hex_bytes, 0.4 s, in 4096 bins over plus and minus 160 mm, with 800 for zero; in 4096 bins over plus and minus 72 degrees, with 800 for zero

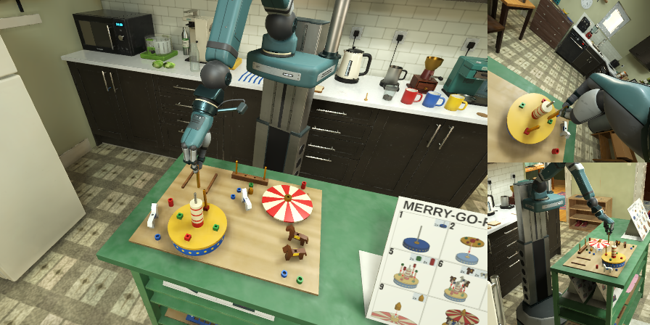R -101 414 523, -3 100 -6, -43 -7 -90, 0, tips 15 39 124, 16 55 126, 7 45 63. Base. Camera 1543, 3 60 80, 100 -5 0

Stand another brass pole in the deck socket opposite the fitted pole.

828B60A577F68067F8FFF800800800800800800800800800800800800
